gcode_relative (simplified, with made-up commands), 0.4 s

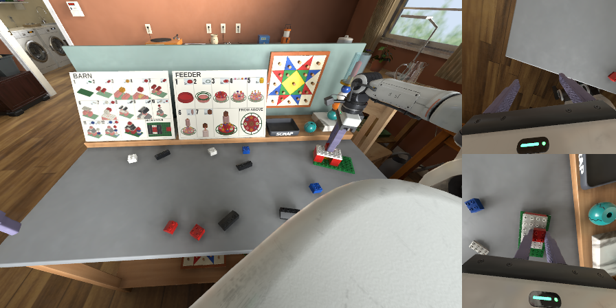R 291 -699 71, 0 0 -100, 55 -84 0, 30. L 537 299 164, 0 0 -100, -12 -99 0, 106. Base. Head -37 44. Camera 136 -50 513, 58 -44 -69, -60 -80 0

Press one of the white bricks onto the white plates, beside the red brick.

T1 G91 G1 X0.2 Y0.0 Z1.6 A-0.2 B0.1 C-0.1 S41.9
